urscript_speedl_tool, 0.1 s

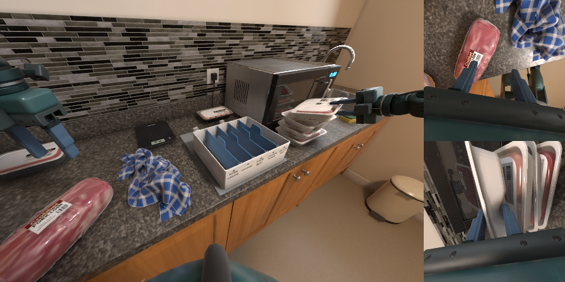R 485 228 527, -40 42 82, 30 90 -32, 29. L -321 189 219, 0 100 1, 100 0 -3, 59. Base. Head 1 37. Camera 1325, 0 60 80, 100 0 0

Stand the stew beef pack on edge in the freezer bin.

speedl(in_tool([-0.002, -0.069, 0.005, -0.65, -0.01, -0.19]), a=5) # right
rq_move(200) # right
speedl(in_tool([0.000, 0.000, 0.000, 0.00, 0.00, 0.00]), a=5) # left
rq_move(117) # left
set_base([0.000, 0.000, 0.00])
set_head([0.00, 0.00])
